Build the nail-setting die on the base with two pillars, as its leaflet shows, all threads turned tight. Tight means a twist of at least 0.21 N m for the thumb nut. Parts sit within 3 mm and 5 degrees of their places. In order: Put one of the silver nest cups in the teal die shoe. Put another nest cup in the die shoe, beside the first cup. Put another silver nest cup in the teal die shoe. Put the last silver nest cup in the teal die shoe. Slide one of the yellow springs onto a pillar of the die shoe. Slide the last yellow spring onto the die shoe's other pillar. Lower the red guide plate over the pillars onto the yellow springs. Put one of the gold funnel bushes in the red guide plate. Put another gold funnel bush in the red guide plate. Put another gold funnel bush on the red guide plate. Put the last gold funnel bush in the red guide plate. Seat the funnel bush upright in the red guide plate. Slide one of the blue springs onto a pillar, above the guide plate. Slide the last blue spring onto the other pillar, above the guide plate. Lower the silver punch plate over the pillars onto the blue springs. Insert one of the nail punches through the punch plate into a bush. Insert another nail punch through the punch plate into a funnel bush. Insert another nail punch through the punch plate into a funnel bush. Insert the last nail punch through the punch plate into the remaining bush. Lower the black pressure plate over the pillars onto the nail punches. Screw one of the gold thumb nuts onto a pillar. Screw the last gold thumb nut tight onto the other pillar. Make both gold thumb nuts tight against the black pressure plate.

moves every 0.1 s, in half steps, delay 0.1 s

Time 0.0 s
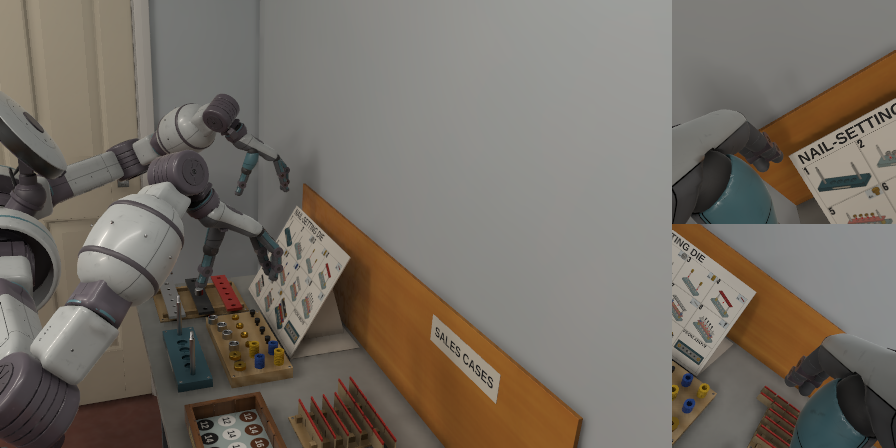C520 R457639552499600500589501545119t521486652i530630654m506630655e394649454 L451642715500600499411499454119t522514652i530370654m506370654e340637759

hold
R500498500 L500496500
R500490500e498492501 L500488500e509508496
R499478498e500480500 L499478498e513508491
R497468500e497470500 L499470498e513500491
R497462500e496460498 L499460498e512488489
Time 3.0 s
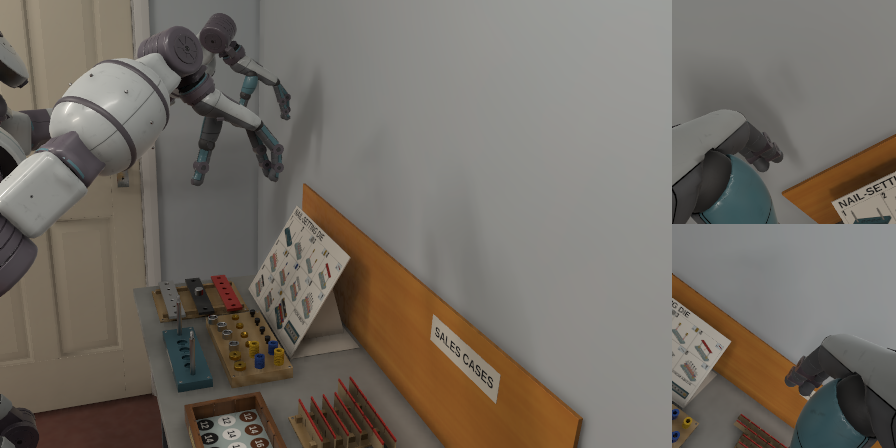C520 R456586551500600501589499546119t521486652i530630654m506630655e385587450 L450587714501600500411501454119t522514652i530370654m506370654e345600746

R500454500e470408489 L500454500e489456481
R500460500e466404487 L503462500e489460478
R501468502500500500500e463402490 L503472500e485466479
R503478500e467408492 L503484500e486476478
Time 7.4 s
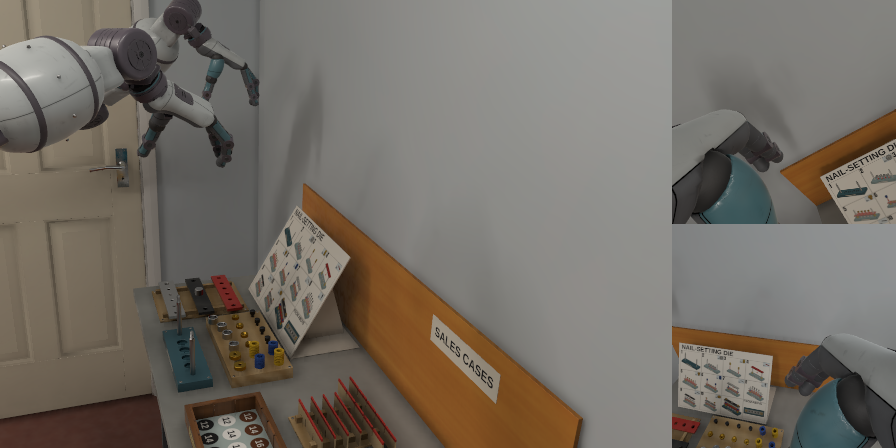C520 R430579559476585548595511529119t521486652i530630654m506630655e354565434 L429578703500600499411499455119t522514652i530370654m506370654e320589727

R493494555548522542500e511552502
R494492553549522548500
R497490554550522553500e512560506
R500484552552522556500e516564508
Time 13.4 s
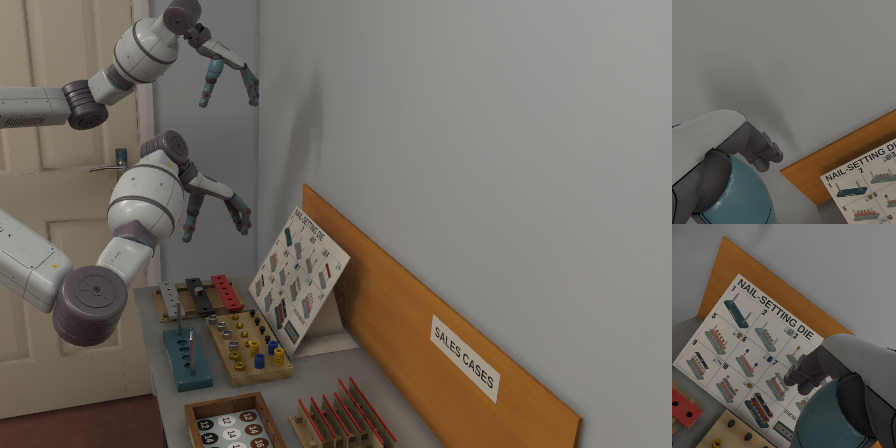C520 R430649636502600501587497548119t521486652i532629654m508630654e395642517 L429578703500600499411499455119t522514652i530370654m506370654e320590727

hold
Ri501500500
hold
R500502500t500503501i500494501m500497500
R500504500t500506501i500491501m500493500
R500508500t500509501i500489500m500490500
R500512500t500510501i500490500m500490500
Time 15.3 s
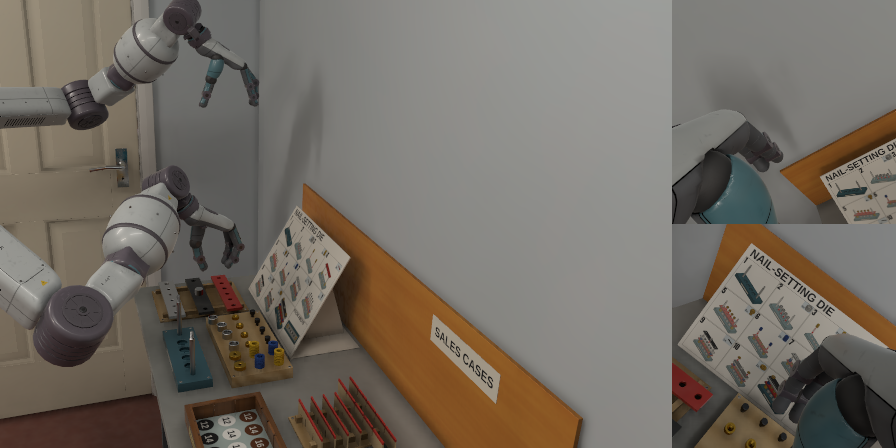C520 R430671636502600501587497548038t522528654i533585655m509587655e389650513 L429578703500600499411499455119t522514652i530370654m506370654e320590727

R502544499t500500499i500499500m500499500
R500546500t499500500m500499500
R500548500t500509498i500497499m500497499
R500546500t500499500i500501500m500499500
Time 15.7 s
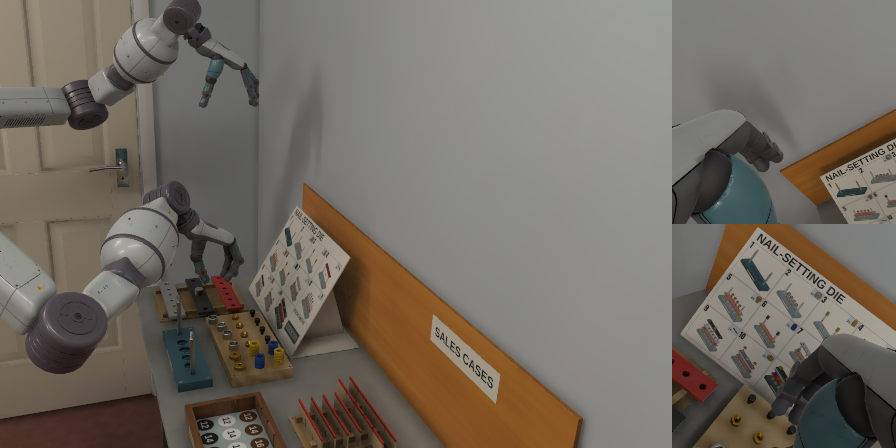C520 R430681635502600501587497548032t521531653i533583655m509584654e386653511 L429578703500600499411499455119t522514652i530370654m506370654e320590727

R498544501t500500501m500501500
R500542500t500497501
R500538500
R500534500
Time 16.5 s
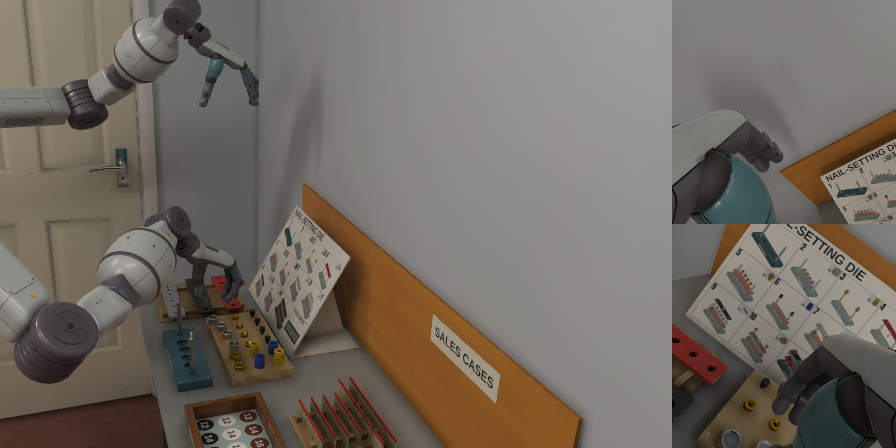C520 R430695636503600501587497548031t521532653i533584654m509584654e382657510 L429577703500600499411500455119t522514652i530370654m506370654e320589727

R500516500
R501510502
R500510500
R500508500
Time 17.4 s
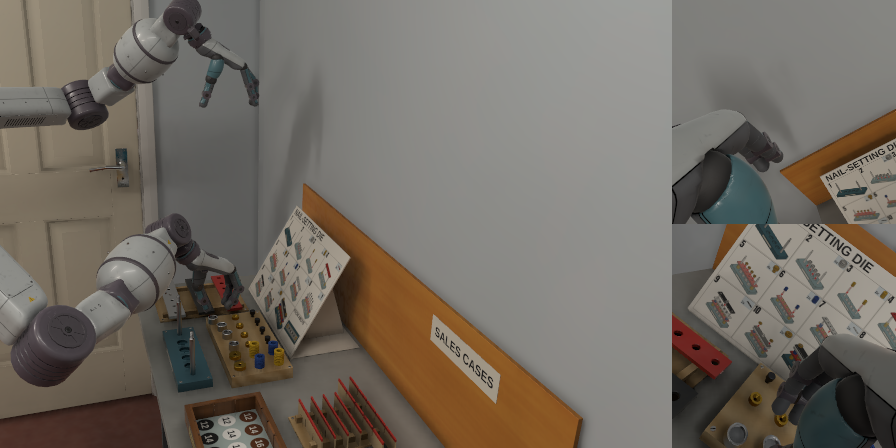C520 R430699636503600501587497548031t521532653i533584654m509584654e380659510 L429578703500600499411499455119t522514652i530370654m506370654e320590727

R478520535
R479540540
R482546530
R492536516500500500500
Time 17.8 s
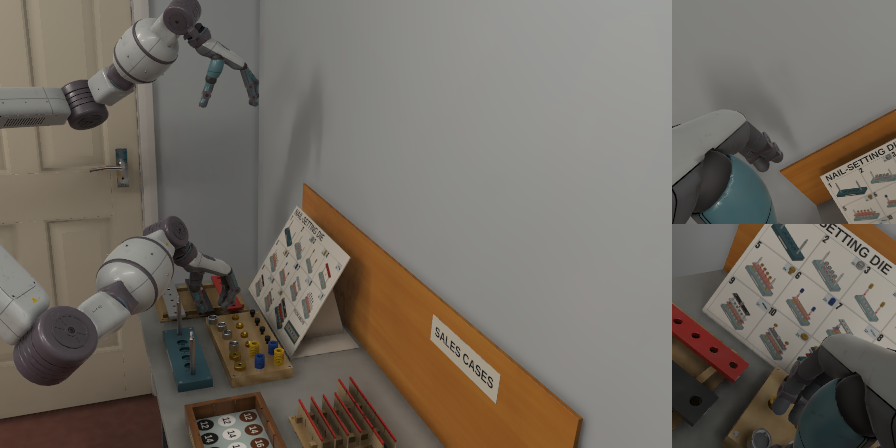C520 R426705642502600501587497549031t521532653i533584654m509584654e379662515 L429578703500600499411499455119t522514652i530370654m506370654e320590727

R498528504
R499528498t500502500i500499500m500499500
R500526497t500505500i500495500m500496500e498502497
R502520499
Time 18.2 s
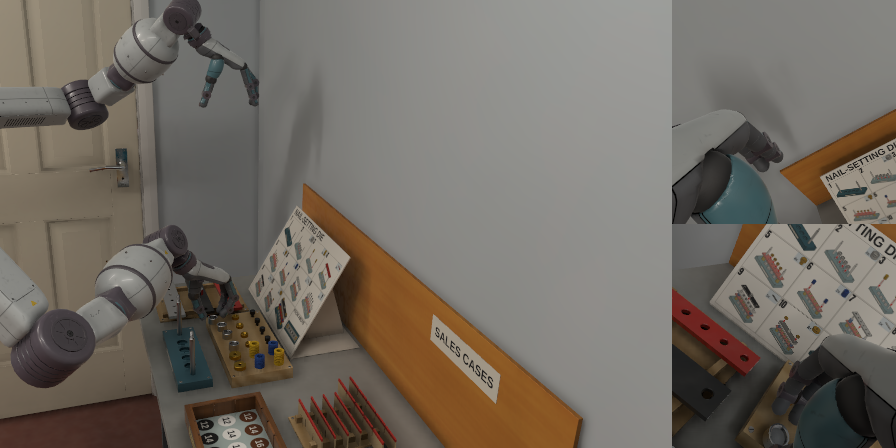C520 R425711643502600501587498549030t521533653i533583654m509584654e377664517 L429578703500600499411499455119t522514652i530370654m506370654e320590727

R503512500t500504500i500495500m500496500
Rt500504500i500495500m500496500
Ri500495500m500496500
Rt500499500i500500499m500496500
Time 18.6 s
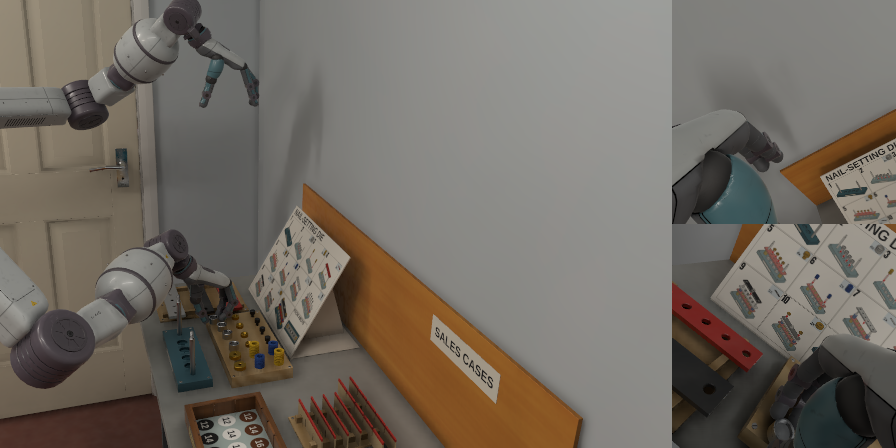C520 R426713643502600501587497549020t522538653i534577655m509579654e377664516 L429578703500600499411499455119t522514652i530370654m506370654e320590727

Rt500503499i500498499m500499499
Rt501509498i499496499m500498499
Rt501511497
Rm500497499
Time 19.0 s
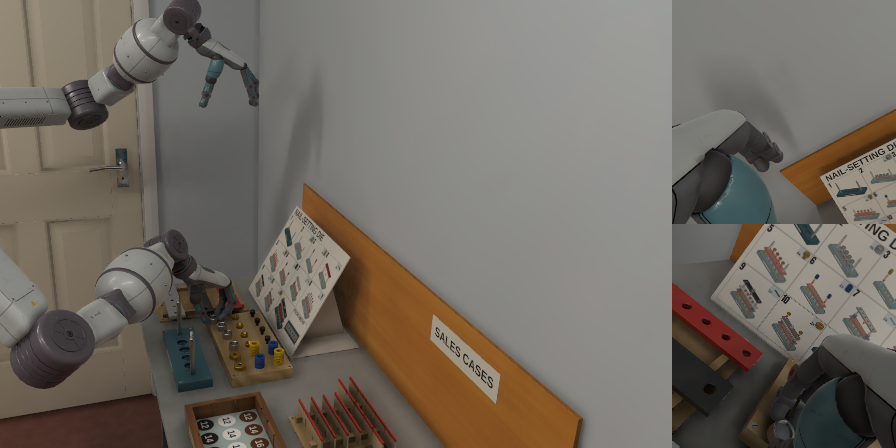C520 R426713643502600501587497549018t522539653i534576654m509578654e377664516 L429578703500600499411499455119t522514652i530370654m506370654e320590727

Ri499495499m499496499
R500494500t500509498i499494498m499495498
R500482500
R496458495m500495498
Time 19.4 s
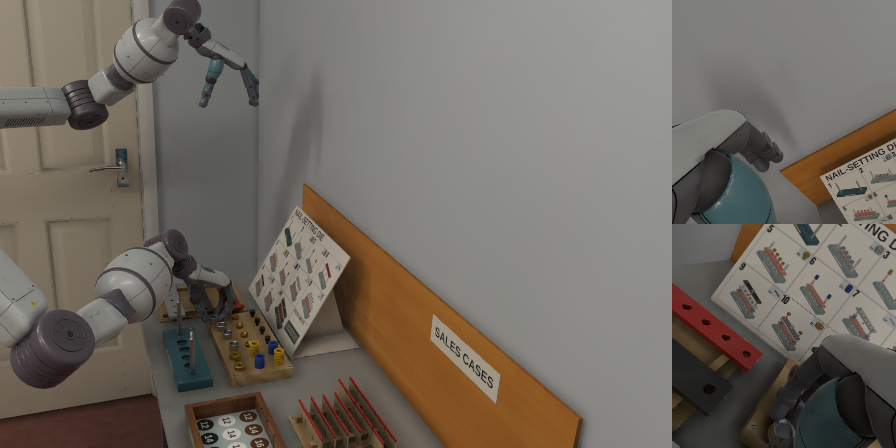C520 R426712643502600501587497549017t522539653i533576655m508578654e377664516 L429578703500600499411499455119t522514652i530370654m506370654e320590727

R492434489t501510497
R485414476t501511497
R476406463t501512496i499494498m500495498e519470469
R468412449t501513496i499493498m500494498e517468456
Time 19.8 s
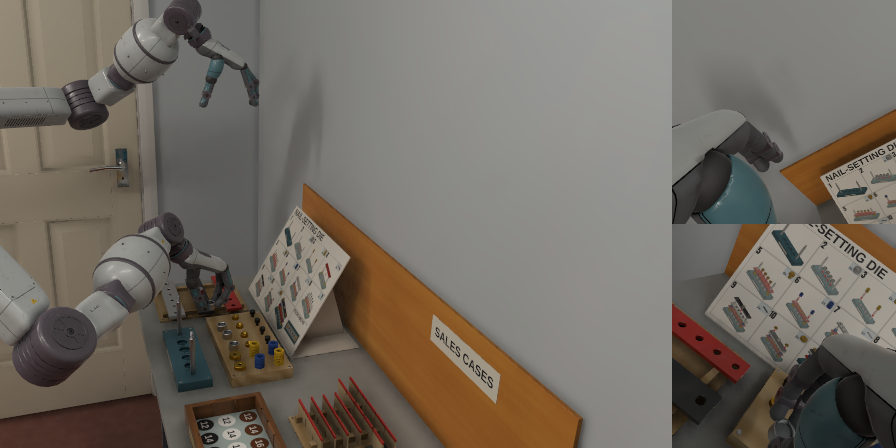C520 R424698640503600502587497549017t521539653i533576654m509577654e379662514 L429578703500600499411499455119t522514652i530370654m506370654e320590727

R464424440
R463448438
R462474441
R466512446
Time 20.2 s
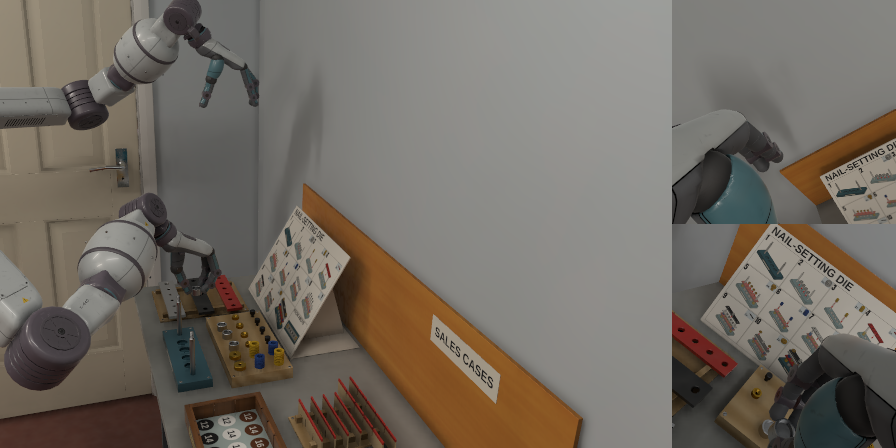C520 R417685629503600502587497549016t521540653i534576654m509577654e380657504 L429578703500600499411499455119t522514652i530370654m506370654e320590727

R472546454
R479576464e467508455
R484590477e467514467
R492588486e469516478
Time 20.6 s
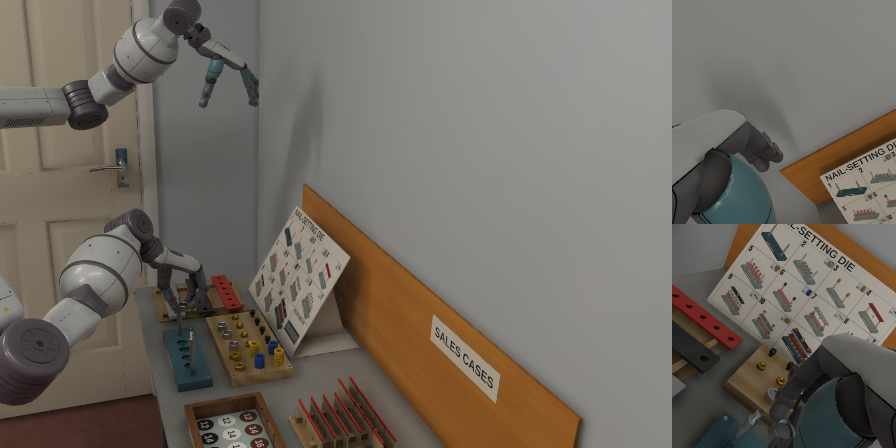C520 R411695620502600501587497549016t521540653i534576654m509577654e375657493 L429578703500600499411499455119t522514652i530370654m506370654e320590727

R494578495e475518489
R498556497
R499538498
R499522498
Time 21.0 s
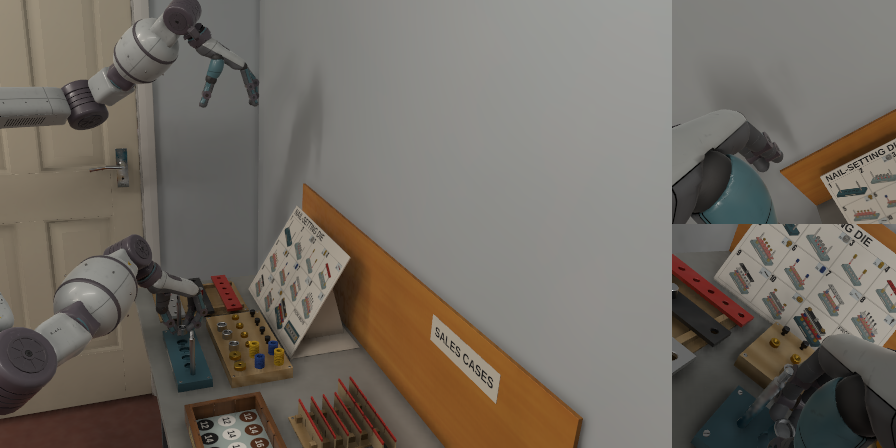C520 R410709619502600501587498549016t521540653i534576654m509577654e370660490 L429578703500600499411499455119t522514652i530370654m506370654e320590727

hold
hold
hold
R501510502
R501518502
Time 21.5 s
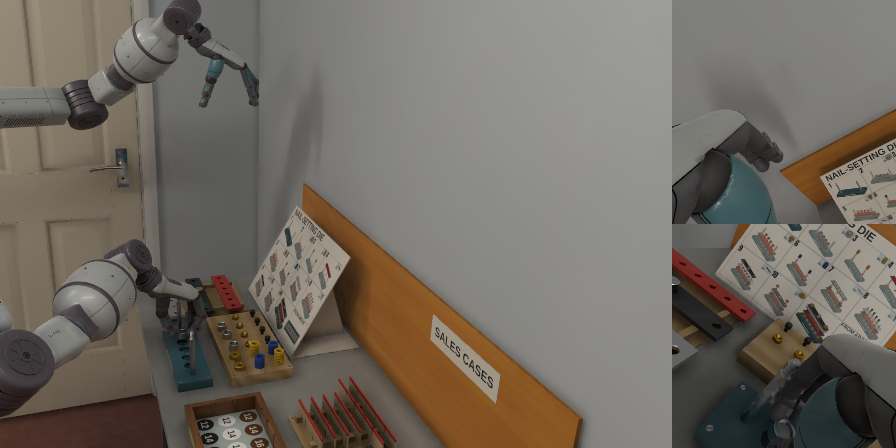C520 R410711619502600501587497549016t521540653i534576654m509577654e369661490 L429578703500600499411499455119t522514652i530370654m506370654e320590727

R500522500
R500516500
R500510500
hold
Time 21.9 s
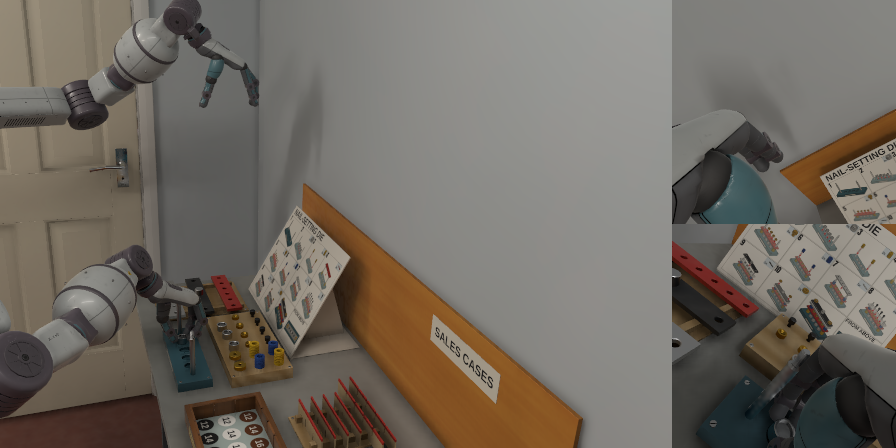C520 R410714619502600501587498549016t521540653i534576654m509577654e368662490 L429578703500600499411499455119t522514652i530370654m506370654e320590727

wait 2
Rt500506499i499497499m500497499
Rt500499500i500499500m500499500
Ri500501500m500501500
hold
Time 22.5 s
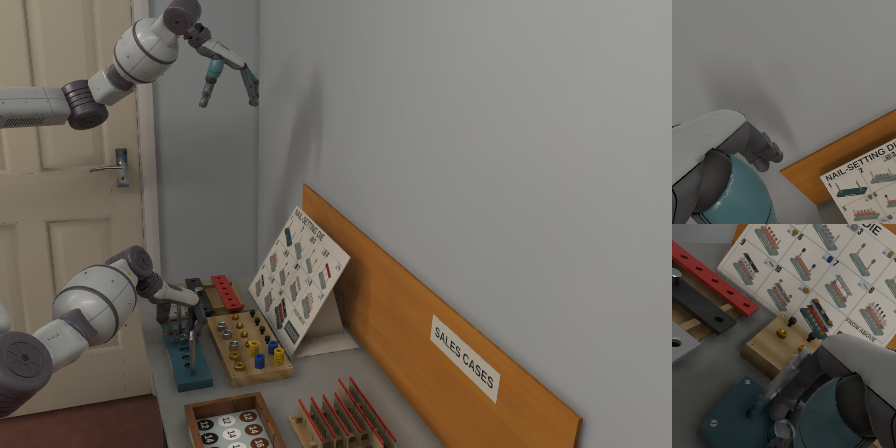C520 R410714619502600501587497549018t521539653i534576654m509578654e368662491 L429578703500600499411499455119t522514652i530370654m506370654e320590727

Rt500499500i500501500m500501500
Ri500501500m500501500
Rt500496500i500505500m500505500
Rt500495500
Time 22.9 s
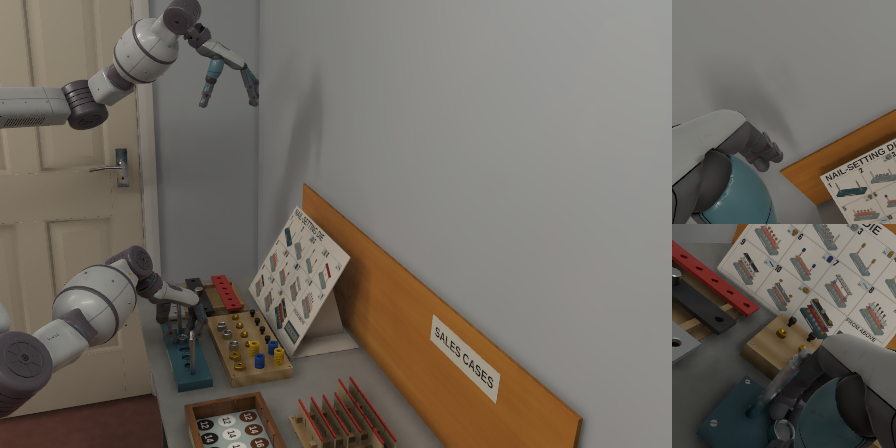C520 R410714619502600501587498549020t521538653i534578655m509579655e368662491 L429578703500600499411499455119t522514652i530370654m506370654e320590727

Rt500495500i500503500m500503500
Rt500496500m500500499
Rm500499500
hold
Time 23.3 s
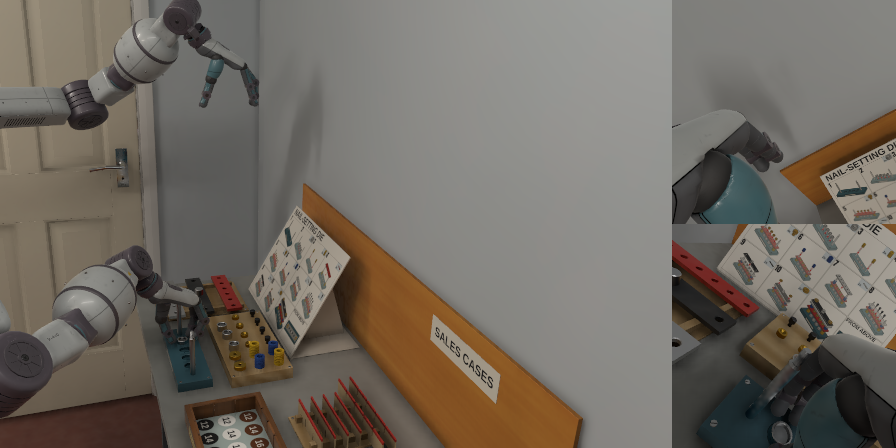C520 R410715619502600501587498549029t521533652i534582655m509583654e368662491 L429578703500600499411499455119t522514652i530370654m506370654e320590727

R500492500t501497501i500502500m500501501
R500478500t501496501m500501500
R510460507500502500500t500498501
R530450521498504501500t500501500
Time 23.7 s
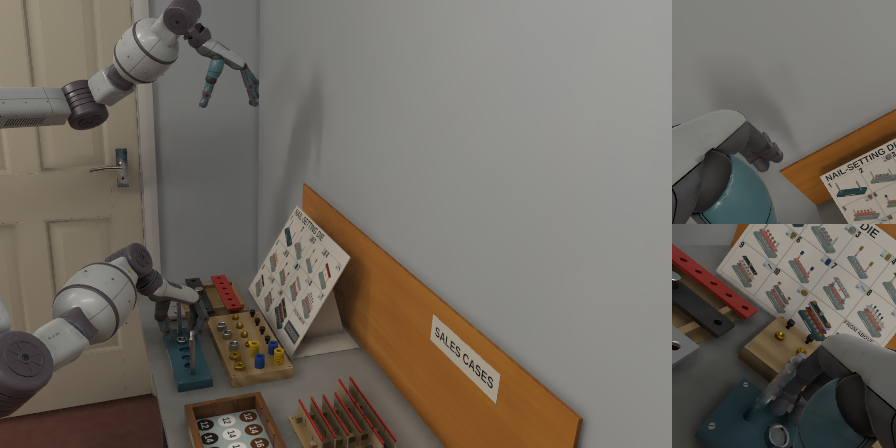C520 R410712619502600501587497549033t522530653i534583655m509584655e368662490 L429578703500600499411499455119t522514652i530370654m506370654e320590727

R555452539500506500500e536492550
R580466553500510500500e542496568
R586484559500510500500e538500576
R577496553500508500500e529502571
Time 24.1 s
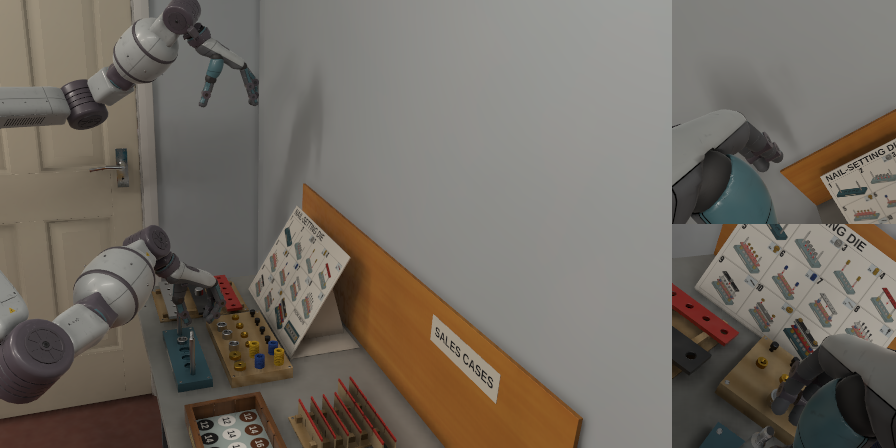C520 R422704627502600501590498544032t522531653i534584655m509584654e374660499 L429578703500600499411499455119t522514652i530370654m506370654e320589727

R558504540
R536510523500504497500
R516512508
R507506503
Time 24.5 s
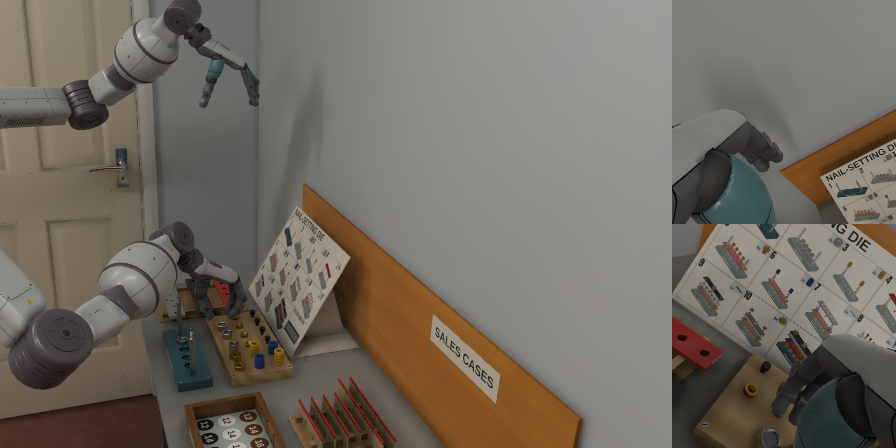C520 R433705634502600500591498541032t522531653i534584655m509584654e379661510 L429578703500600499411499455119t522514652i530370654m506370654e320590727

hold
hold
hold
R498510501
R498520501
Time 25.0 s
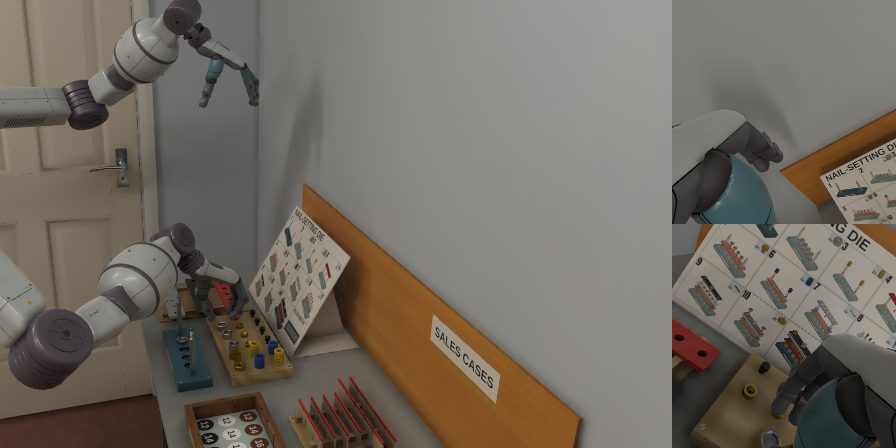C520 R433706634502600501591497541032t522531653i534584655m509584654e378661511 L429578703500600499411499455119t522514652i530370654m506370654e320590727

R497530500
R500530500t499502500i500498500m500498500
R500526500t499505500i500495500m500495500
R500518500i500495500
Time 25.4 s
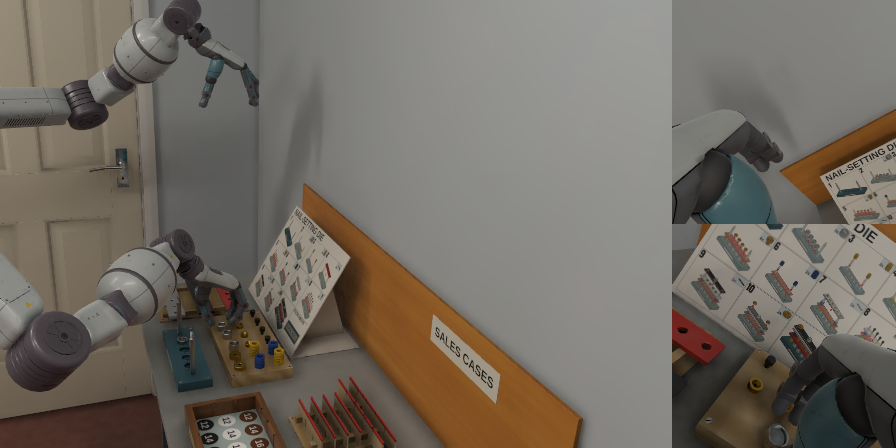C520 R433710634502600501591498541031t522532653i534583655m509583654e377663511 L429578703500600499411499455119t522514652i530370654m506370654e320590727

Rt500504500i500495500m500495500
Rt500504500i500495500m500495500
Rt500504500i500495500m500495500
Rt500499500i500494500m501500500
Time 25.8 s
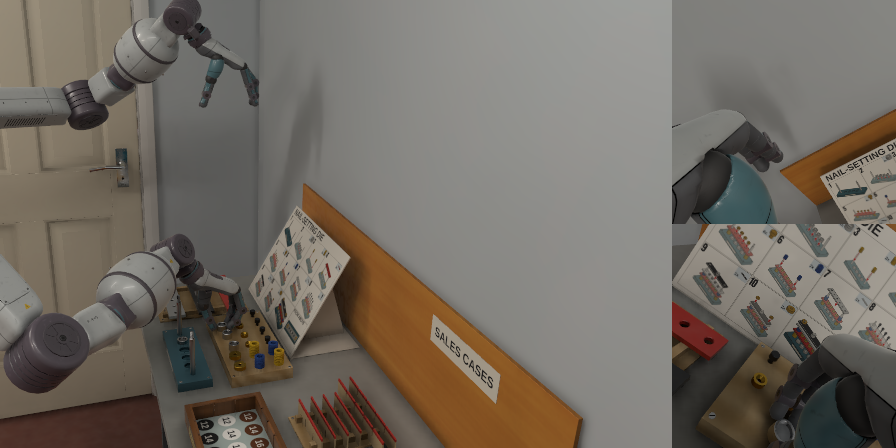C520 R433713634503600501591497541020t521537653i534577655m509578655e376664511 L429578703500600499411499455119t522514652i530370654m506370654e320590727

Rt500503499i499498499m500498499
Rt501509498i499497499m500496498
Rt501513497m499495498
Rt501511497i499497499
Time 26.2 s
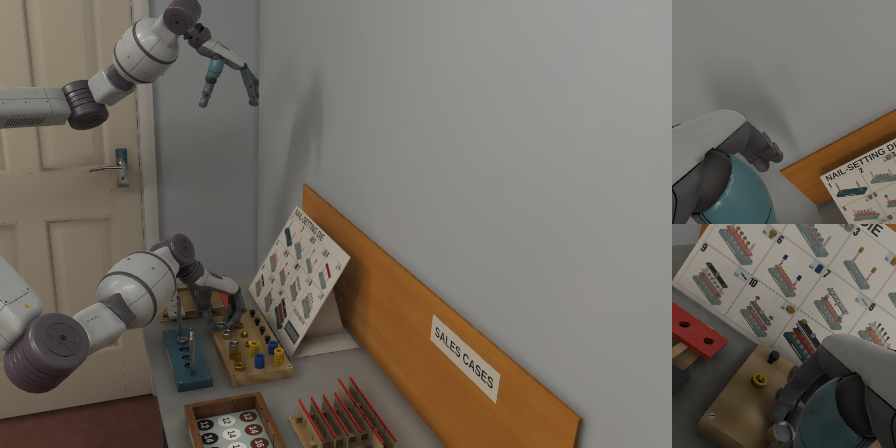C520 R433713634503600501591497541018t521537653i534574655m509576655e376664511 L429578703500600499411499455119t522514652i530370654m506370654e320590727

Rt501511497i499495498m500494498
R500496500t501510498
R500486500
R494476492
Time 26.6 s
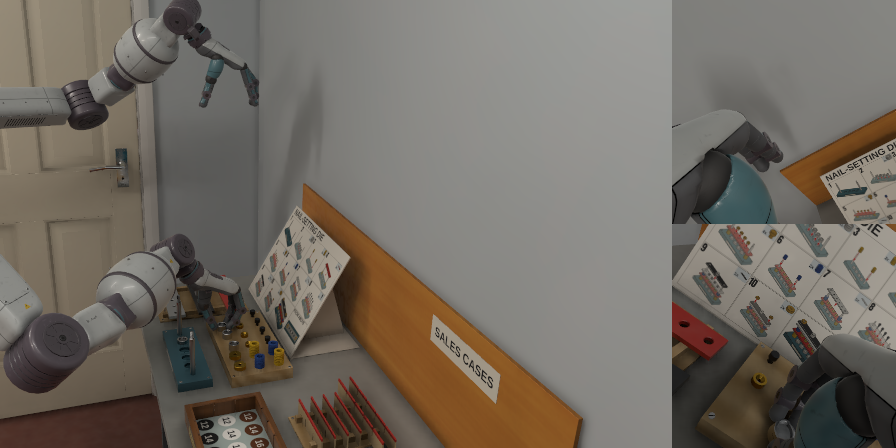C520 R433713634503600501591497541017t521538653i534575654m509576655e376664511 L429578703500600499411499455119t522514652i530370654m506370654e320590727

R482470478500498500500
R464474457498496501500e497482448
R449478436498492501500e490478421
R441486422501492502500t501512497e479476406
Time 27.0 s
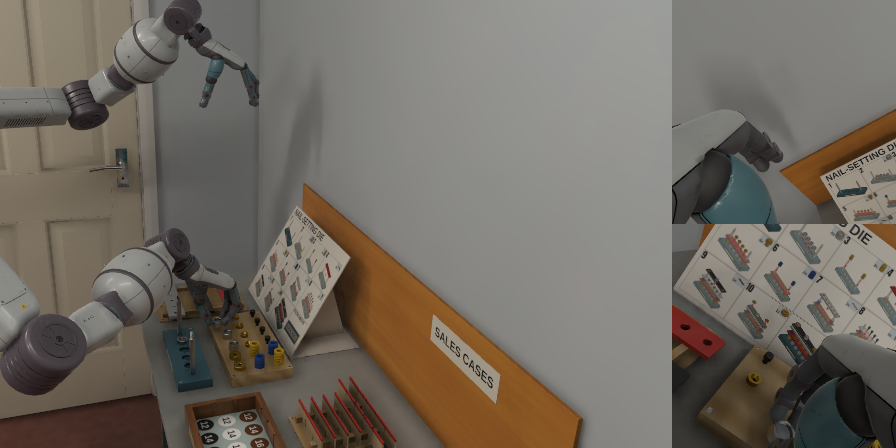C520 R430708630503600501591497542017t521538653i534574654m509576655e376662506 L429578703500600499411499455119t522514652i530370654m506370654e320590727

R436498418501492502500t501513496i499494498m499493497e473480404
R444506429500492500500t501515496m499492497e473480418
R456518446498494501500e476484436
R473524465500496503500
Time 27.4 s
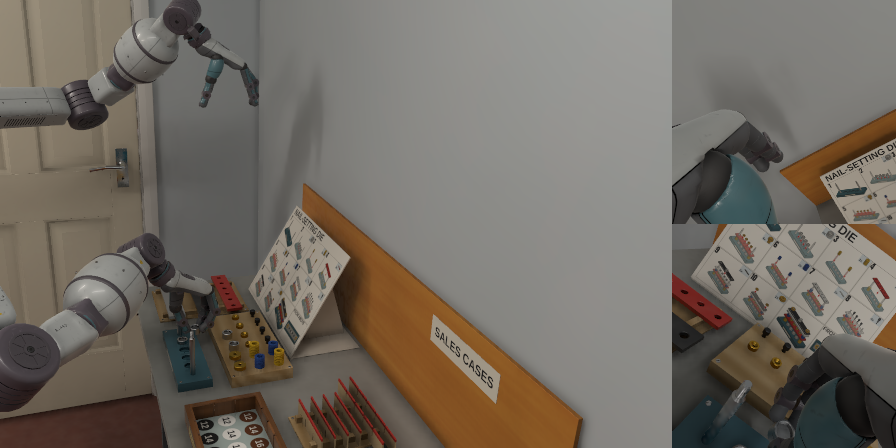C520 R418706615503600501588497547016t521539653i534574654m509576655e371657488 L429578703500600499411499455119t522514652i530370654m506370654e320590727

R484524482
R494516492
R499508498t501510497i499496499m500494498
hold
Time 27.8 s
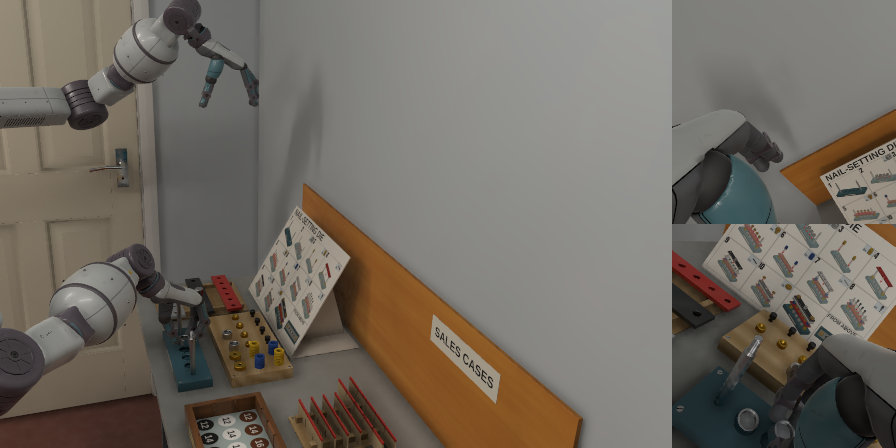C520 R414710610502600501587498549016t521539653i534574654m508576655e368656482 L429578703500600499411499455119t522514652i530370654m506370654e320590727

hold
hold
R500510500
R500520500499500498500
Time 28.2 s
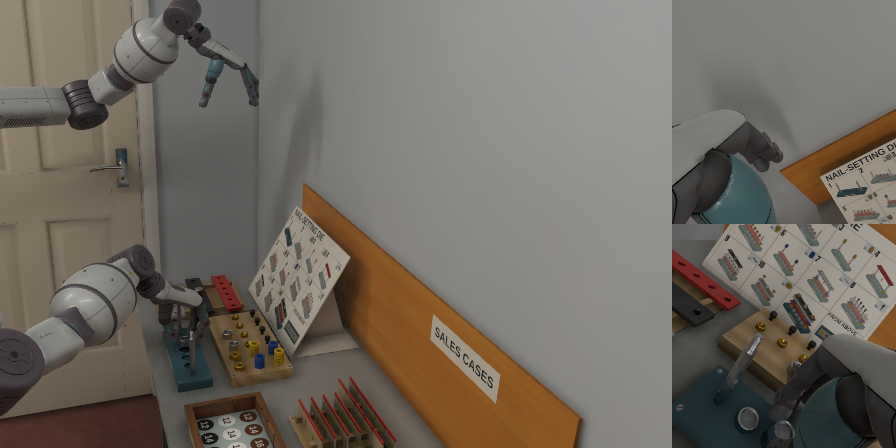C520 R414710610502600501587498549017t521538653i534575655m509576655e368656482 L429578703500600499411499455119t522514652i530370654m506370654e320590727

R498524501
R501518502
hold
hold
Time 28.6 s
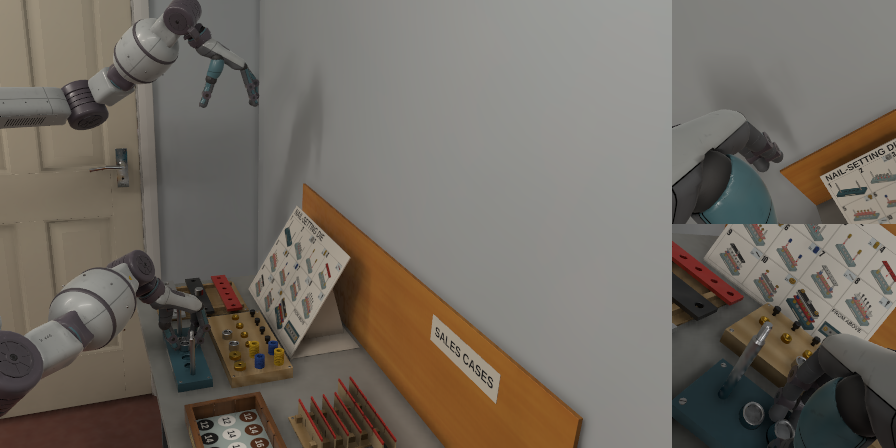C520 R414714610502600501587498549017t521538653i534575655m509576655e367658483 L429578703500600499411499455119t522514652i530370654m506370654e320590727

R499502498
Rt500510498
hold
Rt500505499i500498500m500497499
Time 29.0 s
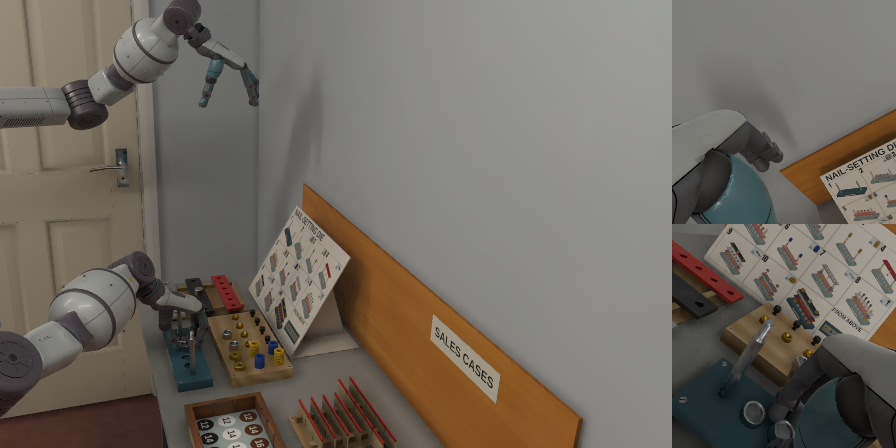C520 R414714610502600501587498549017t521538653i534575655m509576655e367658483 L429578703500600499411499455119t522514652i530370654m506370654e320590727

Rt500500499i500499500m500499500
Rt500499500i500501500m500501500
hold
Rt500499500i500501499m500501499
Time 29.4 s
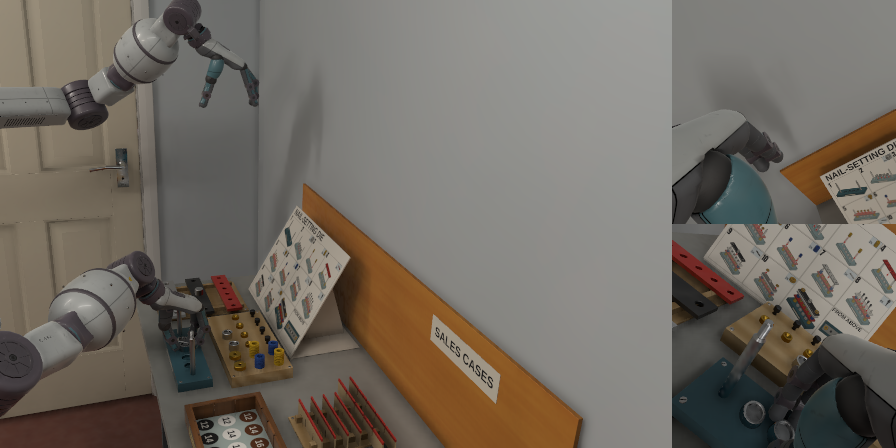C520 R414714610502600501587498549019t521537653i534575655m509577655e367658483 L429578703500600499411499455119t522514652i530370654m506370654e320590727

Rt500498500i500501500m500501500
Rt500494500i500505500m500505500
Rt500493500i499508500m500507499
Rt500492501i500506500m500504500
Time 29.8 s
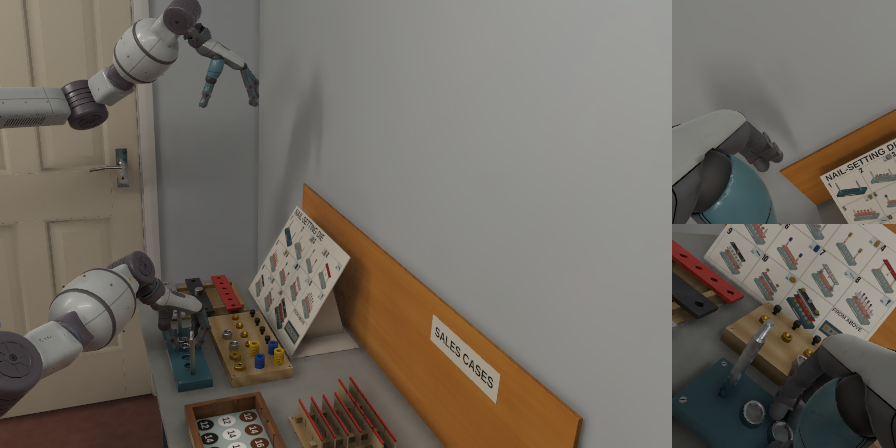C520 R414714610502600501587498549022t521536653i534578655m509580655e367658483 L429578703500600499411499455119t522514652i530370654m506370654e320590727

Ri500502500m500501500
Rt500495501
hold
R500494500i500501500
R500482500500498500500i500501500
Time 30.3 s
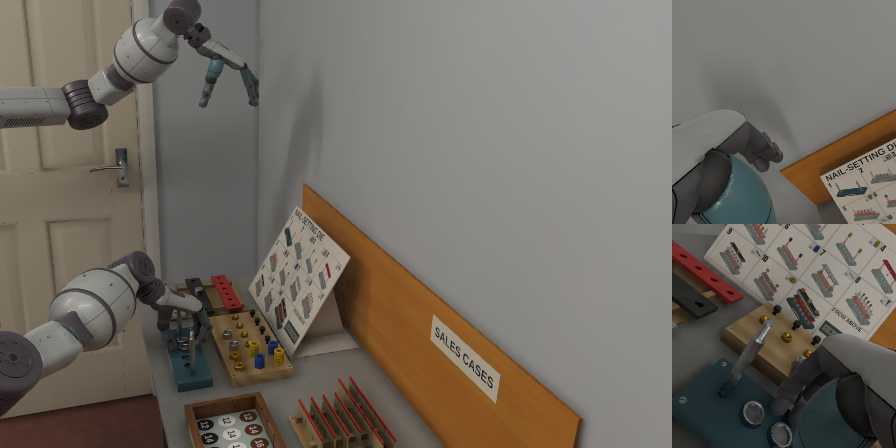C520 R414714610502600501587498549033t521530653i534583655m509584655e367658483 L429578703500600499411499455119t522514652i530370654m506370654e320590727

R508466504500492500500t500499500
R521456512500482500500t500503500
R534458520500472500500t500504500
R542470524500464500500
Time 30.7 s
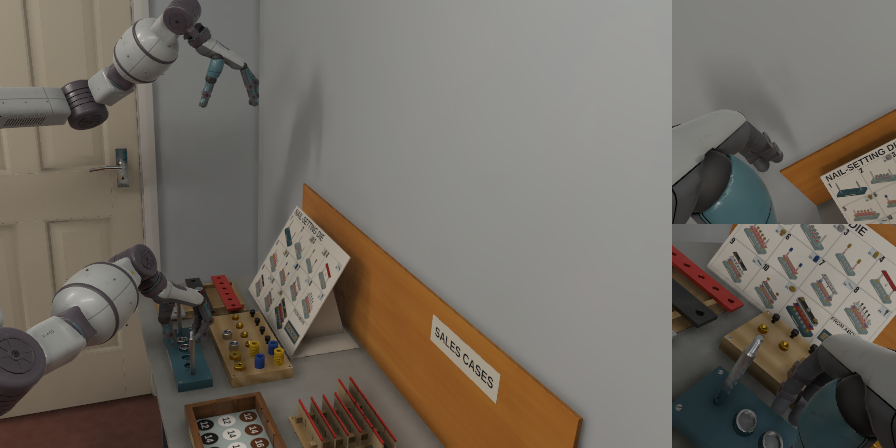C520 R415709611502600501584498554035t521528654i534584655m509584655e370655483 L429577703500600499411499455119t522514652i530370654m506370654e320589727

R548480525501462502500
R549486527501460502500
R549490527501460502500e541462515
R549496527501462502500e541464520
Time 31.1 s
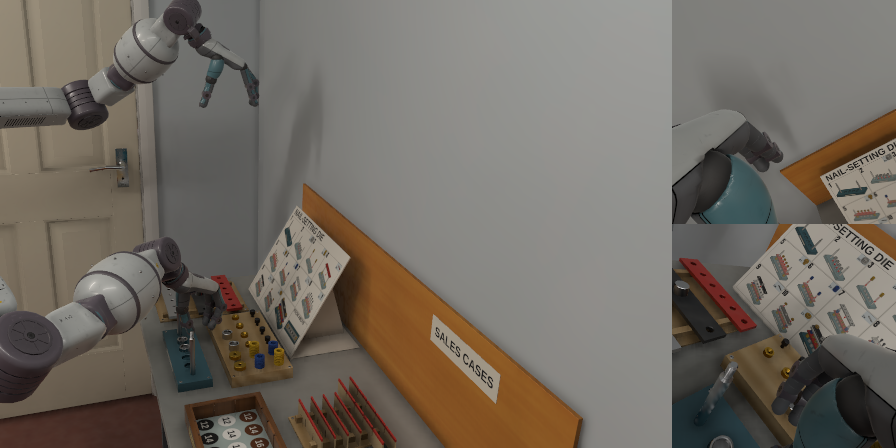C520 R424704616502600501568498573032t521532654i534584655m509584655e377648484 L429578703500600499411499455119t522514652i530370654m506370654e320590727

R551500527501464502500
R551506530501466502500
R544506527502472499500
R530510518502482499500
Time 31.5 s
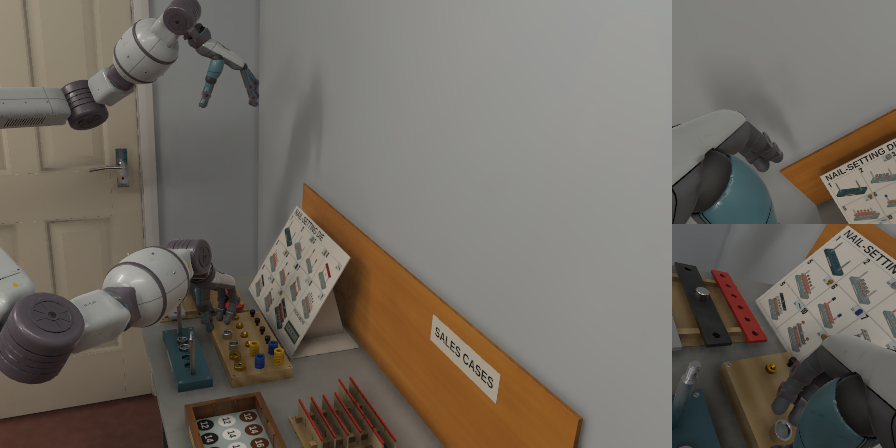C520 R434704622500600501547499588032t521532654i534584655m509584655e385642490 L429578703500600499411499455119t522514652i530370654m506370654e320590727

R515510507
hold
hold
R500500500500500500500
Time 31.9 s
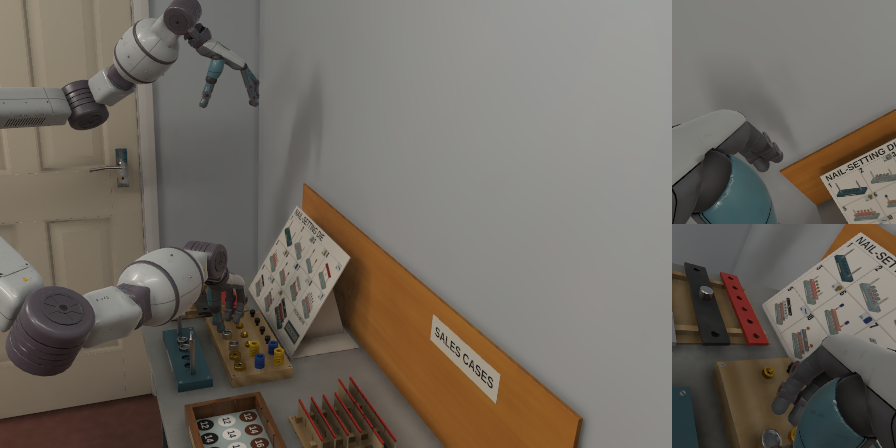C520 R438706624501600502540498592032t521532654i534584655m509584655e387642493 L429578703500600499411499455119t522514652i530370654m506370654e320590727

hold
hold
R500510500
R500520500500498500500
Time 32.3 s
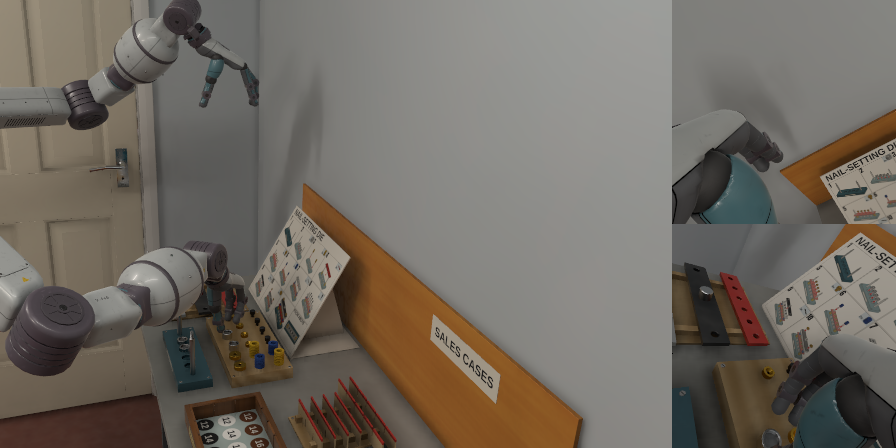C520 R438706624501600502540498592032t521532654i534584655m509584655e387642493 L429578703500600499411499455119t522514652i530370654m506370654e320590727

R500530500
R500530500t500503500i500498500m500498500
R500524500t500506500i500495500m500494500
R502516499i500495500
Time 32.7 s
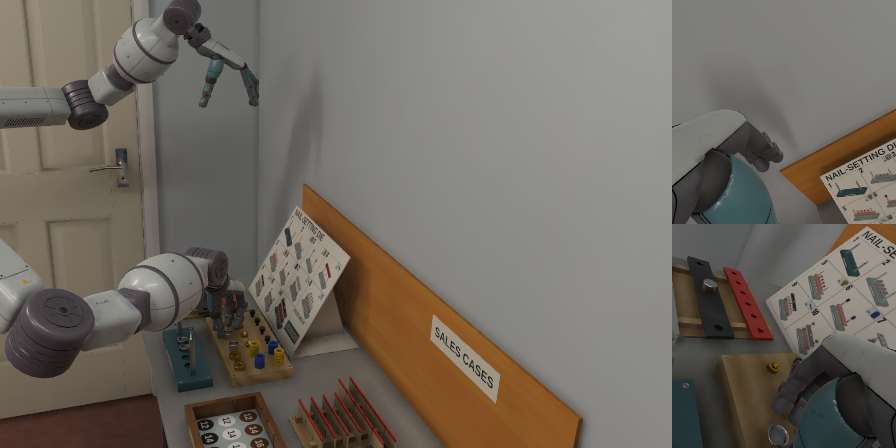C520 R438710624500600502539498592031t521532654i534584655m509583655e387643494 L429578703500600499411499455119t522514652i530370654m506370654e320590727

R502508499t500506500i500495500m500494500
Rt500506500i500495500m500494500
Rt500501500i500495500m500499500
Rt500504499i500499500m500498499
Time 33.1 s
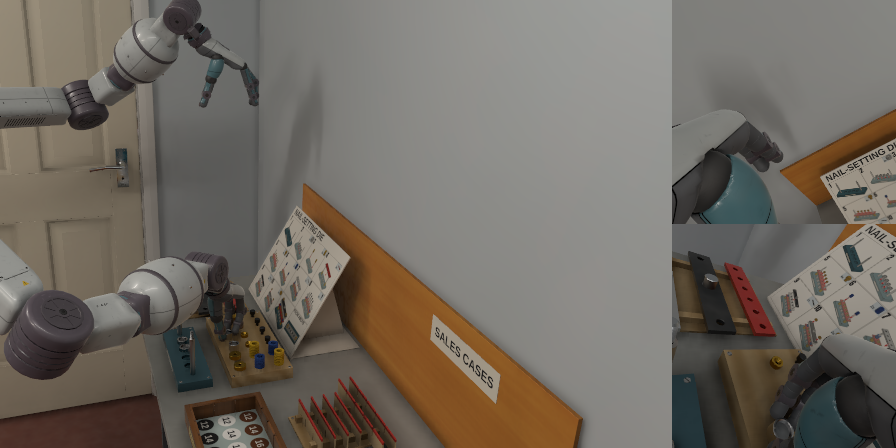C520 R438713624501600502539498592019t521538654i534578655m509577655e386644494 L429577703500600499411499455119t522514652i530370654m506370654e320590727

Rt501510497i499497499m500496498
Rt501515496i499495498m500493497
Rt501511497i499495498m500494497
hold
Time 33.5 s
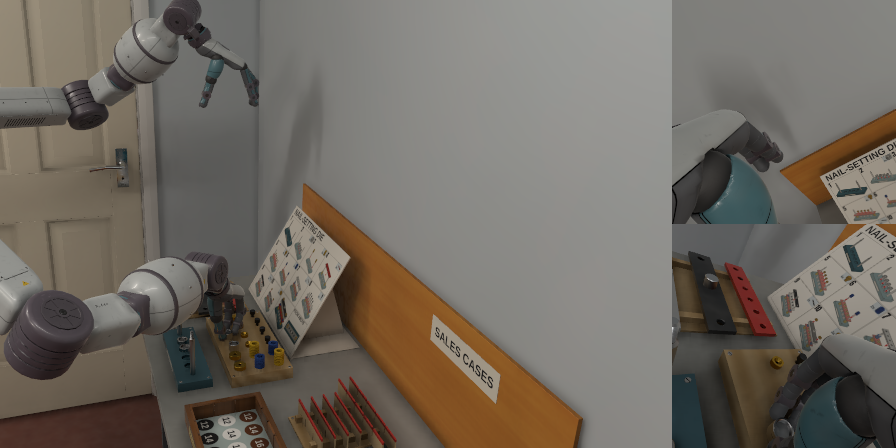C520 R438713624501600502539498592017t522539654i534577655m509577655e386644494 L429578703500600499411499455119t522514652i530370654m506370654e320590727

hold
R500490500m500495498
R496480498500504500500
R486474483500512500500
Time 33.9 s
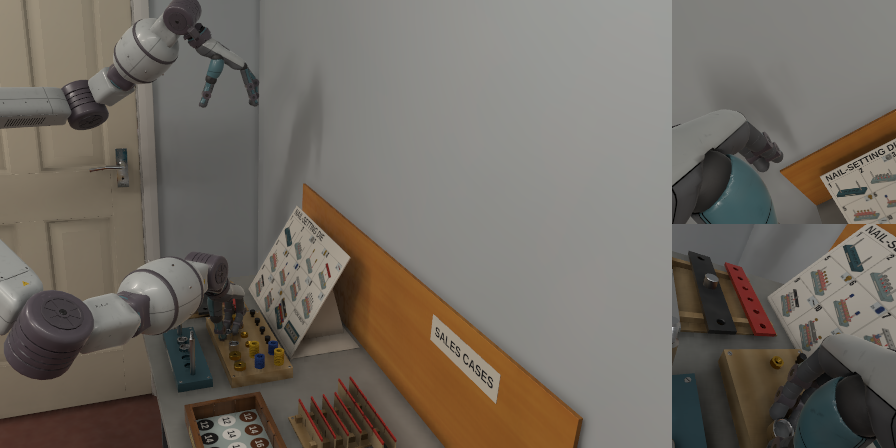C520 R438712624500600502539498592017t522539654i534577655m509576654e386644494 L429578703500600499411499455119t522514652i530370654m506370654e320590727

R472478468500520500500
R461484456500528500500t500512497m499494498
R457490454500534500500t500513496i499494498
R457498454500536500500t501515495m500493497
